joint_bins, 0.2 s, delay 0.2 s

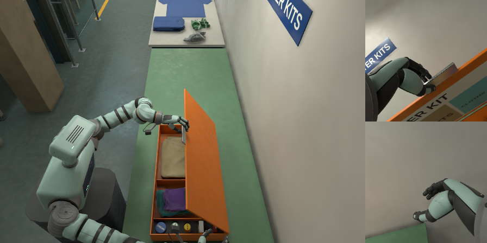R joints 79 31 30 80 62 -97 70, 711 -330 391, 56 70 -44, 82 -51 25, 44, tips 12 11 105, 18 68 106, 4 68 105. L joints 99 57 -36 111 72 -104 97, 600 113 424, 64 -16 -75, -76 -2 -65, 15, tips 13 -25 105, 18 -52 105, 3 -53 105. Torso joints 160. Base. Camera 587 -566 1238, 1 67 -74, 100 0 0

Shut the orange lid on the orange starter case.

128 128 128 128 128 128 128 141 128 128 128 128 128 128 128 128 128 119 134 129 149 125 125 140 0 128 127 128 128 128 128 128 128 128 128 128 128 128
